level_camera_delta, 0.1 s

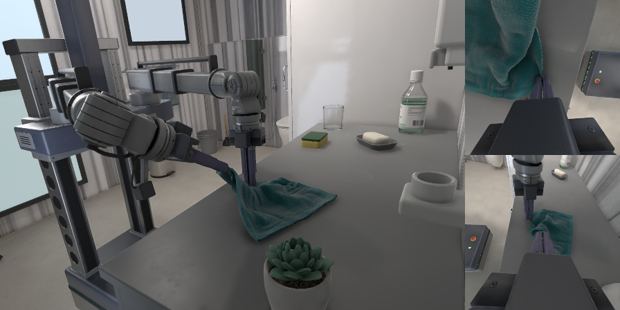R -43 205 537, 59 56 59, 75 -10 -65, 2. L 19 308 678, 0 100 -8, -92 3 40, 3. Camera 1183, -3 32 95, 100 8 0

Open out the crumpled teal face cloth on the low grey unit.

R522496505496503492502 L528498508487503496498
